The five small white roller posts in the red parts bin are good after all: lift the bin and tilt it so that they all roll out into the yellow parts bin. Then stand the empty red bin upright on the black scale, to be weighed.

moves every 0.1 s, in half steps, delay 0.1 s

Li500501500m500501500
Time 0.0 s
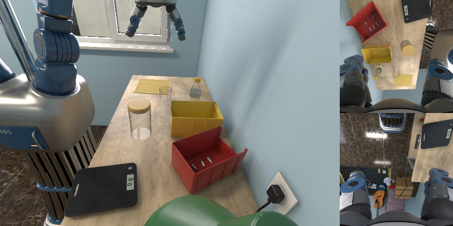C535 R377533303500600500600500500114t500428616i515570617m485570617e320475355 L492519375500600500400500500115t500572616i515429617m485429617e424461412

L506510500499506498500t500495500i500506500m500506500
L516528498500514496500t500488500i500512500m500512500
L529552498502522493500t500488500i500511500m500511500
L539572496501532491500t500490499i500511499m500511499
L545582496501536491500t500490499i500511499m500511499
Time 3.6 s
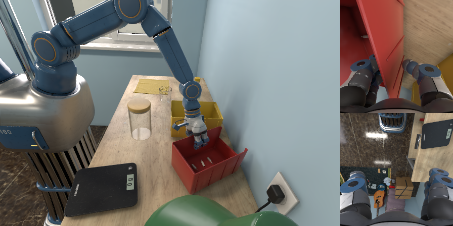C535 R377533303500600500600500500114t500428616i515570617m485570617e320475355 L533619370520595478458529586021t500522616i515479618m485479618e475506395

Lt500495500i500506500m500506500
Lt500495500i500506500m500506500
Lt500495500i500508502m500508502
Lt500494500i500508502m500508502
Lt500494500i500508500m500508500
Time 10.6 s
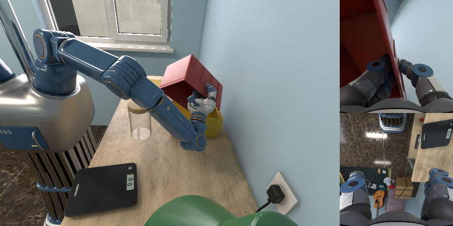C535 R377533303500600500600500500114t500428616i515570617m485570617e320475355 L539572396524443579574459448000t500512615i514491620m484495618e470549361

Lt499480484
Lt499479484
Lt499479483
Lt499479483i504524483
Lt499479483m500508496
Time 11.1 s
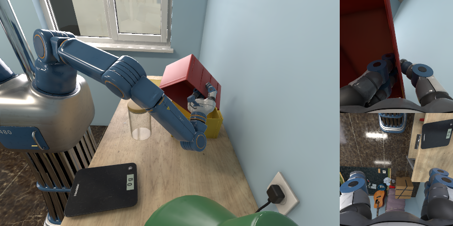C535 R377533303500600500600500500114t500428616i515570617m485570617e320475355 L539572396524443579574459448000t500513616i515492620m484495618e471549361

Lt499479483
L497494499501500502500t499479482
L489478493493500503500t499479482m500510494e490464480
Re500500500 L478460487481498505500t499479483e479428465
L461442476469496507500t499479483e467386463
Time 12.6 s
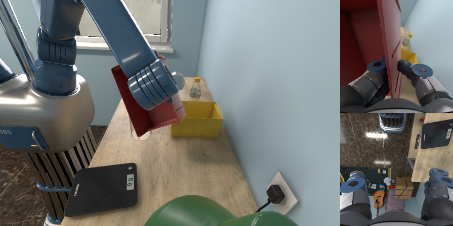C535 R377533303500600500600500500114t500428616i515570617m485570617e320475355 L500558364512548587591460509000t500511615i516493619m485492619e449489362

L427564431442494522500t499480484
L431572434443492524500t499480484
L434576437443492525500t499480484
L437580440443492525500t499481484
L439582444445494525500t499481484m499514492
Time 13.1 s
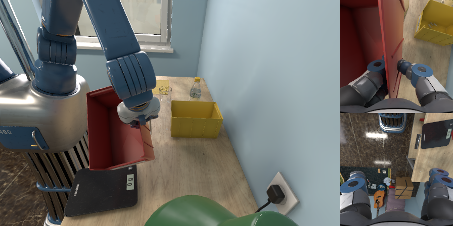C535 R377533303500600500600500500114t500428616i515570617m485570617e320475355 L481578346494587549595491529000t500511615i516493619m485492620e448483368

L440586448445494525500
L442586453445494525500
L452576462452494525500t499481484i502520486m498517490
L462562472459494522500
L473544480468496516500
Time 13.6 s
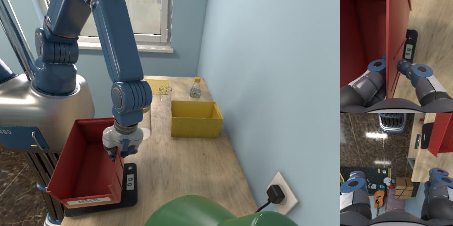C535 R377533303500600500600500500114t500428616i515570617m485570617e320475355 L466601334472596504592526530000t500511615i517495618m486490620e455487372

L482530487476496511500
L490514495488498507500
hold
Li501519487
hold
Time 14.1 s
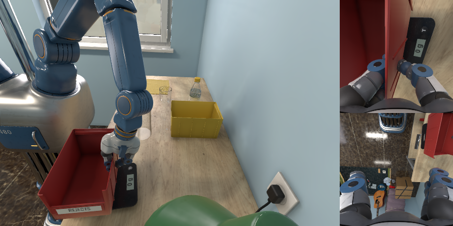C535 R377533303500600500600500500114t500428616i515570617m485570617e320475355 L463606331466594490590535527000t500511615i517495618m486490620e460492375

L500500500
L502508499500500500500
L503518501503500497500
L503522501502500495500
L502524499502500495500m497518489
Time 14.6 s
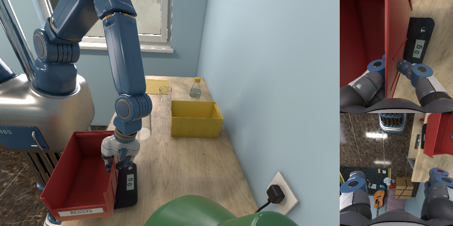C535 R377533303500600500600500500114t500428616i515570617m485570617e320475355 L463610331468594491590533528000t500511615i517495618m486490620e461493374

L501520502
L503514501500500500500
L501510502
L500508500i500518488m497519489
hold
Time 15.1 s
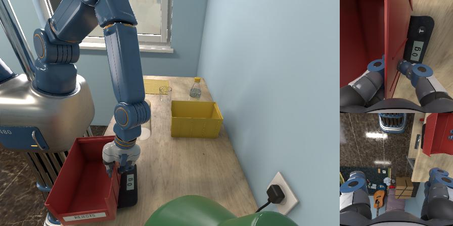C535 R377533303500600500600500500114t500428616i515570617m485570617e320475355 L464615331471595492591530528000t500511615i517495618m486490620e462496371

hold
hold
L498502501500500500500t500486490i500513492m498514493
Lt500496497i500504498m499504498
Lt500501500i500499500m500499500
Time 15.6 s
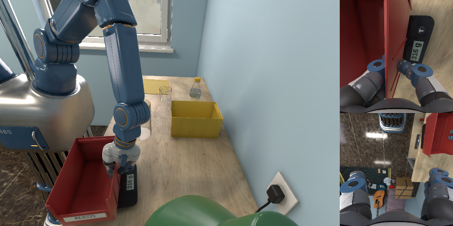C535 R377533303500600500600500500114t500428616i515570617m485570617e320475355 L464615331471596492591530528000t500511615i516494619m486490620e462496371

L501502502t500501500i500499501m500500497
Lt500501500i500498501m500496498
Lt500502500i500498501m500497497
Lt500507500i500492497m500491498
Lt500511500i499485496m499489497
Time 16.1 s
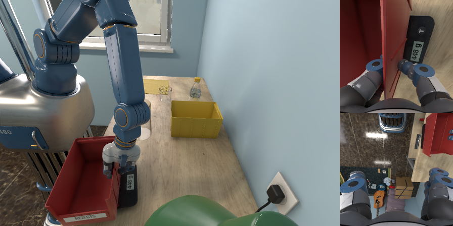C535 R377533303500600500600500500114t500428616i515570617m485570617e320475355 L464615331471595492591530528002t500514615i516492620m486487619e462497371

Lt500508501i499488498m499492499
Lt500503501m499496500
L500496500t500502501i499493501m499497501
L500480500t500507500i500490500m500493500
L500462500t500513500i500486500m500488500
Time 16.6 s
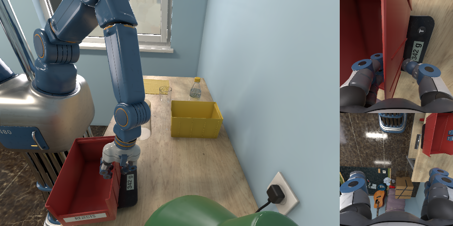C535 R377533303500600500600500500114t500428616i515570617m485570617e320475355 L464614331471595492591530528021t500523616i515480617m485479617e462496371

L500442500t500514500i500485500m500486500
L499426503
L499408503t500506500
L500400500
L500412500
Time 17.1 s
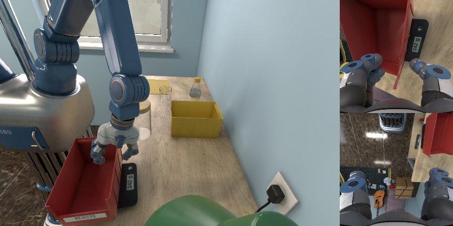C535 R377533303500600500600500500114t500428616i515570617m485570617e320475355 L464594331471595492591530528050t500537616i515465617m485465617e455485378

L500434500
L500466500
L500490500
hold
hold
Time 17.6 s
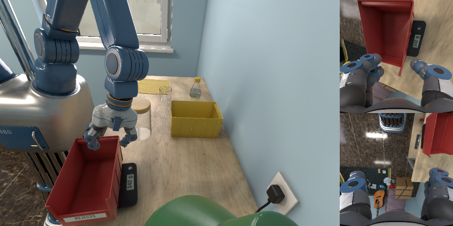C535 R377533303500600500600500500114t500428616i515570617m485570617e320475355 L464583331471595492591530528052t500538616i515464617m485464617e449477383

L500500500
hold
hold
hold
hold
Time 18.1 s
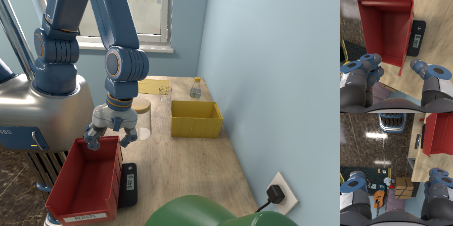C535 R377533303500600500600500500114t500428616i515570617m485570617e320475355 L464583331471595492591530528052t500538616i515464617m485464617e449478383

hold
hold
hold
hold
hold
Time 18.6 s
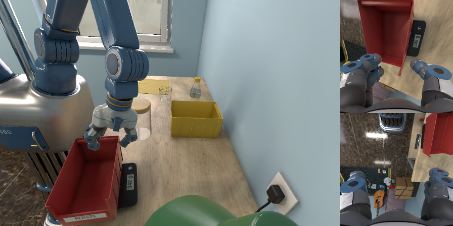C535 R377533303500600500600500500114t500428616i515570617m485570617e320475355 L464583331471595492591530528052t500538616i515464617m485464617e449478383

done
